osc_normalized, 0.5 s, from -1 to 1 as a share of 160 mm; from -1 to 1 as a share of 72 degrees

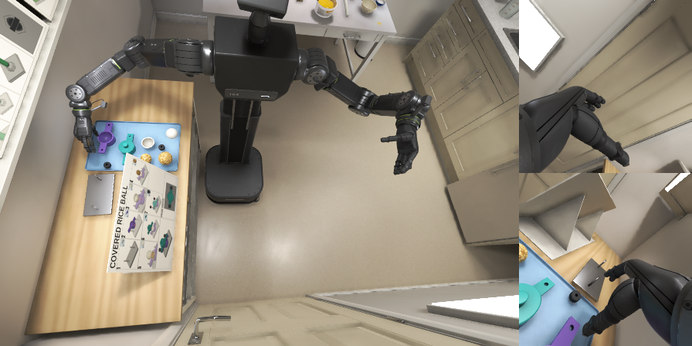R 184 -644 136, 24 -1 -97, 97 7 24, 81, tips 13 -8 104, 20 87 105, 5 87 105, -8 34 55, -18 33 50. L 448 368 603, 48 -88 -2, -86 -47 19, 81, tips 13 10 103, 18 -89 104, 3 -89 105, -11 -90 102, -24 -88 86. Base. Camera 730 -113 1161, -37 16 -92, 5 99 15

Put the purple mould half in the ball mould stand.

[-0.244, -0.013, -0.114, -0.224, 0.016, 0.148, -0.99, 0.000, 0.000, 0.000, 0.000, 0.000, 0.000, 0.000, 0.000, 0.000, 0.000, 0.000, 0.000, 0.000, 0.000, 0.000, 0.000, 0.000, 0.000, 0.000, 0.000, 0.000, -1.00, 0.000, 0.000, 0.000, 0.000, 0.000, 0.000, 0.000, 0.000, 0.000, 0.000, 0.000, 0.000, 0.000, 0.000, 0.000, 0.000, 0.000, 0.000]
